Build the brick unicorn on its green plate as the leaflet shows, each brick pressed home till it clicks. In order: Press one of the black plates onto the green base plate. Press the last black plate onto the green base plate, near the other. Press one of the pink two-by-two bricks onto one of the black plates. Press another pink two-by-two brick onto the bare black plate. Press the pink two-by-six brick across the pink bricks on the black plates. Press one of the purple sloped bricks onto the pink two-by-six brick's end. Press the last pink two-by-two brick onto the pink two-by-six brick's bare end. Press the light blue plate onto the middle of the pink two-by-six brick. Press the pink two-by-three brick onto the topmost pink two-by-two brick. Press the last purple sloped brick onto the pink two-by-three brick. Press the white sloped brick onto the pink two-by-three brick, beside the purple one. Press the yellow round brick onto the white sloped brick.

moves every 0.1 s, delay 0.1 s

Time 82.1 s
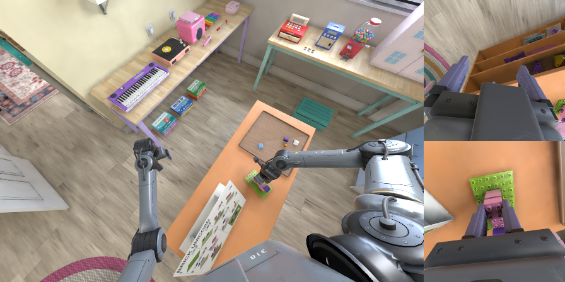C566 R577722286500600500578501563031e634602282 L435696306500600500592500539094e454646218

R500507499
R500509499
hold
hold
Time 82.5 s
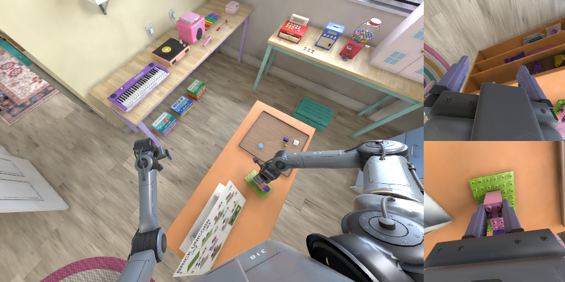C566 R576724286500600500578500563031e634603282 L435697306500600500592500539094e454646218

R500504499
R500502499
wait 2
R500500500
hold
R500500500
hold
